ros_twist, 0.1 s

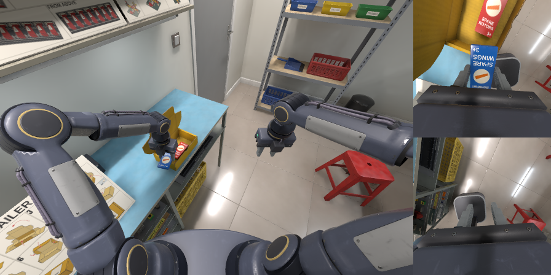R 400 -220 263, 9 0 -100, 0 -100 0, 40. L 477 185 122, 1 4 -100, -21 -98 -4, 51. Base. Head 0 49. Camera 51 0 748, 66 0 -75, 0 -100 0

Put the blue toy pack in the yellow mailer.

right_twist: {linear: {x: 0.000, y: 0.000, z: 0.000}, angular: {x: 0.00, y: 0.00, z: 0.00}}
right_gripper: {position: 0.040}
left_twist: {linear: {x: 0.230, y: -0.072, z: -0.008}, angular: {x: 0.04, y: -0.01, z: -0.60}}
left_gripper: {position: 0.047}
cmd_vel: {linear: {x: 0.000, y: 0.000}, angular: {z: 0.00}}
head: {pan: 0.00, tilt: 0.00}
